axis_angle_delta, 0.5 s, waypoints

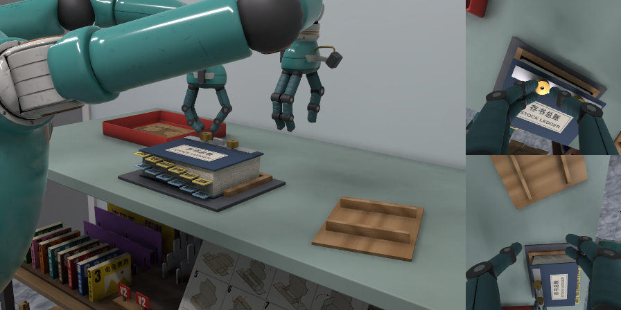R 509 -370 173, 0 0 -100, -100 0 0, 69, tips 0 -43 146, 12 43 146, -12 43 147. L 536 -101 112, 0 1 -100, 43 -90 -1, 17, tips 0 18 146, 12 -16 146, -12 -17 147. Base. Camera -376 -979 406, 72 63 -28, 66 -75 1

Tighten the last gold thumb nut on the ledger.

right position: 0.0 0.0 0.1; gripper: 7.0; thumb: 0.0 0.0 0.0; index: 0.0 0.0 0.0; middle: 0.0 0.0 0.0
left position: 0.1 0.2 0.0; rotation: 0.00 -0.01 1.00 65.2; gripper: 1.7; thumb: 0.0 -0.1 0.0; index: 0.0 0.0 0.0; middle: 0.0 0.0 0.0
base: 0.0 0.0 0.0
